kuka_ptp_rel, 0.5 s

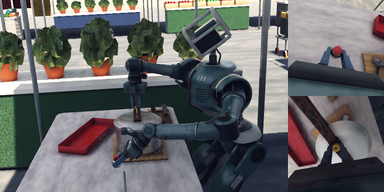R joints 100 30 -80 105 -77 102 -155, 407 -87 206, -1 -1 -100, -79 61 0, 24. L joints 80 57 -91 102 -123 39 36, 597 220 80, 68 -30 -67, -40 -92 0, 31. Torso joints 261. Base. Camera 888 1583 793, -28 -91 -30, -95 31 -5

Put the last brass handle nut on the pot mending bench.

R: PTP_REL {A1 4.73, A2 2.23, A3 -0.21, A4 -1.42, A5 4.30, A6 1.73, A7 2.36}
R: GRIP(0.3)
L: PTP_REL {A1 -0.02, A2 -0.04, A3 0.00, A4 0.06, A5 -0.17, A6 0.07, A7 0.15}
L: GRIP(0.1)
